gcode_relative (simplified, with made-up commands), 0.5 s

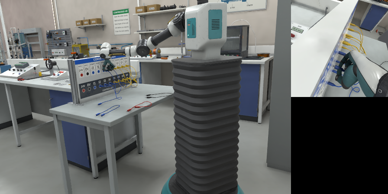R 390 -757 984, 37 -24 -90, -85 -48 -23, 0, tips 17 36 106, 19 56 108, 7 46 62, -10 43 55, -22 42 51. Base. Camera 905 1190 1256, -39 -89 -25, -91 42 -6

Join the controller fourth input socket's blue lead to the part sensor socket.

G91 G1 X2.4 Y-5.1 Z0.8
